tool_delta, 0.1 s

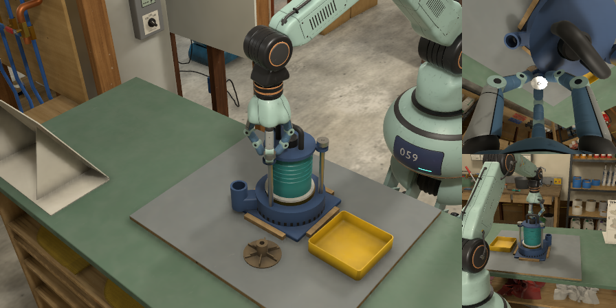R 43 721 1000, 0 100 0, 85 0 -53, 24, tips 0 -20 146, 17 10 146, -18 9 146. Camera 1802, -4 58 81, 100 6 0

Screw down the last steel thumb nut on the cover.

R500500500500500497480t500513495i486491493m516492493
